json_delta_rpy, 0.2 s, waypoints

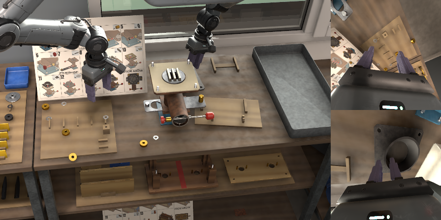R 368 -129 858, -9 22 -97, -37 90 24, 24. L 98 260 999, 0 0 -100, -69 72 0, 65. Base. Camera -1114 289 2075, 71 -15 -69, -17 -98 4

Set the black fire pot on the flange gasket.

{"right": {"position": {"x": -1.5, "y": 4.3, "z": -17.0}, "rotation": {"roll": -0.5, "pitch": 0.1, "yaw": 0.0}}, "left": {"position": {"x": -0.4, "y": 0.7, "z": 0.2}}, "base": {"forward": -0.2, "left": -0.1, "turn_left": 0.0}}
